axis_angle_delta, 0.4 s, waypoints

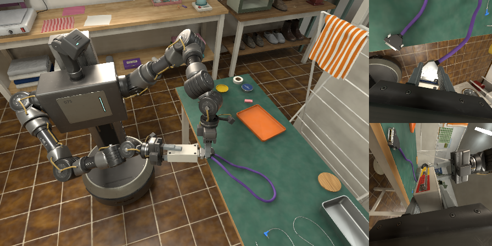R 526 364 128, 44 90 6, -30 8 95, 41. L 556 474 147, 29 -10 -95, 90 -30 31, 37. Camera 1002 245 859, -64 19 -74, 29 96 0

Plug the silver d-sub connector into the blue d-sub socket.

right position: 0.2 0.5 0.0; rotation: 0.15 -0.82 0.56 0.2; gripper: 3.1
left position: -0.3 -0.4 0.1; rotation: -0.46 0.09 -0.89 0.8; gripper: 0.0
